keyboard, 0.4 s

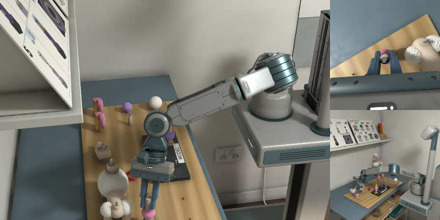R -44 941 1032, -11 90 -42, -97 0 25, 17. Camera 1037, 0 53 85, 100 0 0

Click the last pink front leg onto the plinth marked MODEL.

> d16 r53 w50 i1 e5 x17
